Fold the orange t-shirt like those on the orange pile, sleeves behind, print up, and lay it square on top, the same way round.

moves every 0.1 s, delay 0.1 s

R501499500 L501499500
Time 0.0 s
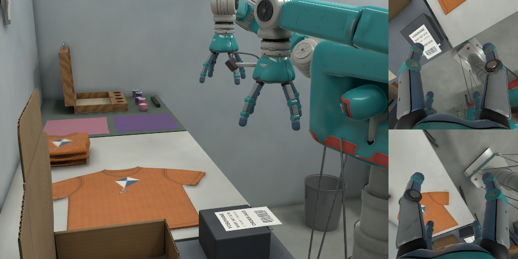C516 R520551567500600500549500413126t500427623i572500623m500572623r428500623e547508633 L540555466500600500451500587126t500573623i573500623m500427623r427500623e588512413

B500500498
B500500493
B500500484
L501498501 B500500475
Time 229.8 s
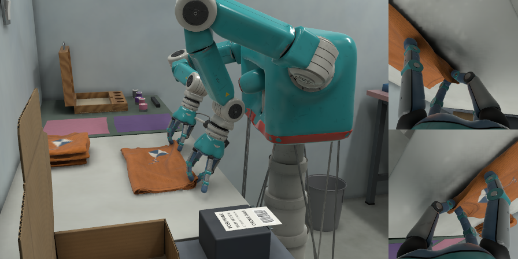C516 R481613601461591490411460477000t500496623i575500622m500510623r425500622e487556676 L501613521460591490589541522000t500504623i583500619m500491623r416500618e500499503

hold
hold
hold
hold
hold
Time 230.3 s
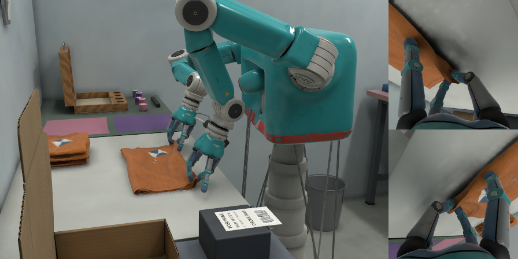C516 R481613601461591490411460477000t500496623i575500622m500510623r425500622e487556676 L501613521460591490589541522000t500504623i583500619m500491623r416500618e500499503

hold
Rt500528477 Lt500473477
R501498500t500520484i505500498m500470476r495500498 L501498500500500499500t500482484i504500497m500529476r497500498
R502498500500500499500t500500495i511500494m500491492r489500494 L502498500t500503496i510500493m500506493r496500497
Rt500483499i516500491m500510499r484500491 L502498500501500499500t500520500i509500493m500486499r491500493
R501498501t500481500i514500491m500515500r486500491 L502498501501500498500t500522501i508500494m500481501e501500492
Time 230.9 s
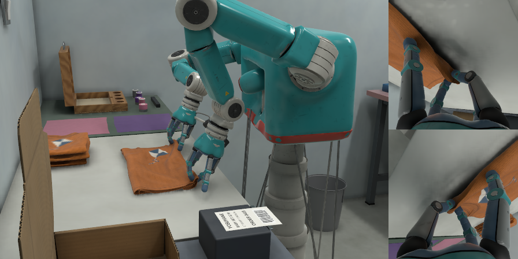C516 R481613601461592490411460477001t500495623i579500620m500509623r421500620e487556676 L501613521461592490589540522001t500505622i584500618m500491622r414500617e500498503

R502498501t500481501i511500492m500518502r489500492 Lt500521502m500479503e501501491
R502498500500500499500t500492501m500510502 L501498500500500499500t500509501m500489502
R501498500t500499501m500503501 L502498500500500499500t500502500m500496500e500501492
R501498500501500499500i503500497 L502498500500500499500i503500497r497500497e500503490
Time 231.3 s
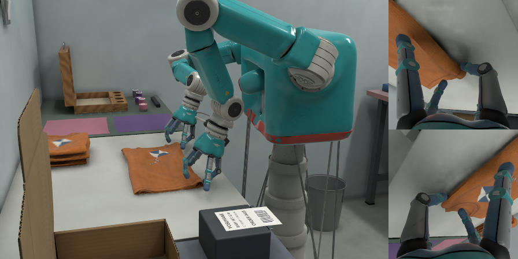C516 R481613601462592490411461477035t500475623i593500612m500524623r408500612e487556676 L502613521463593491590538522042t500528623i590500614m500473623r409500613e501498500

R502498500i503500497r497500497 L502499500501500499500i503500497m500501500r497500497e500502490
R502498500500500499500i503500497r497500497 L501498500501500499500t500499500e501501491
R502497501i502500498 L501497500500500498500r495500496e502501491
R502493501501500498500 L501493500500500496500e506494490
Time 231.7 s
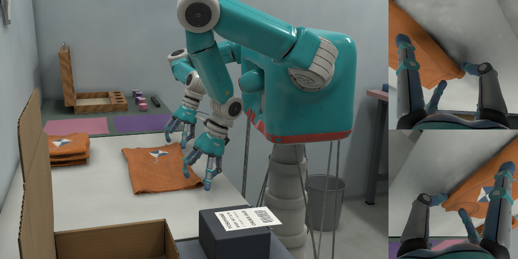C516 R482612601464593491410462477033t500477624i593500611m500523623r407500611e487555676 L502612521465593492590536523041t500527623i590500614m500473623r409500613e501499496

R502488501501500496500 L500488500501500494500e510486489
R502485501502500495500i502500498 L500484500502500493500e514480488
R501483500502500494500 L500483500503500491500e516479487
R500483500502500493500i502500498 L500483499503500490500e517481489
